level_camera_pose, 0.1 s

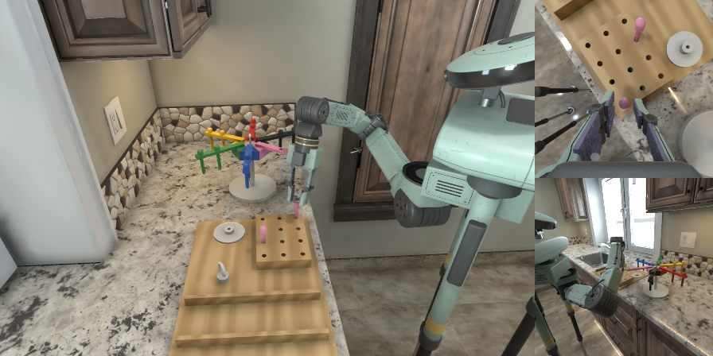R 74 542 779, -16 95 -27, -85 1 52, 31. Base. Camera 654, -1 52 85, 100 2 0
R519635445484595473415501552031 B500500500

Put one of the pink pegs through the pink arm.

R519639445485595473415501552031
